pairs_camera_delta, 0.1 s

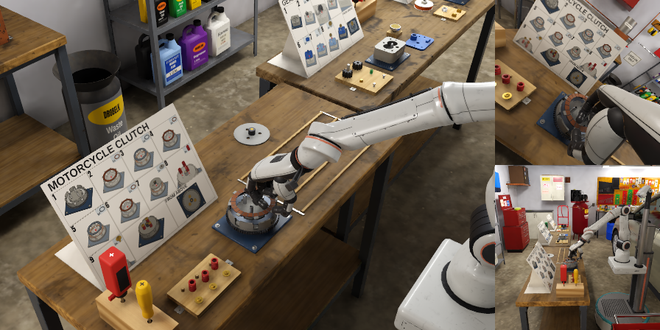R 59 119 1455, 3 79 61, -81 -34 48, 2, tips 24 48 155, 26 83 156, 9 61 93, -14 58 85, -29 54 80. Base. Camera 1108, 0 -76 -65

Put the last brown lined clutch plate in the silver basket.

position x=+0 y=+5 z=+4 rotation rx=+0.5 ry=+0.0 rz=+0.0 grip=-2 thumb thumb_x=+2 thumb_y=+12 thumb_z=-5 index index_x=+2 index_y=-11 index_z=-5 middle middle_x=+0 middle_y=+0 middle_z=+1 ring ring_x=+0 ring_y=+0 ring_z=-1 little little_x=+2 little_y=+0 little_z=+0 | base forward=+0 left=+0 turn_left=+0.0
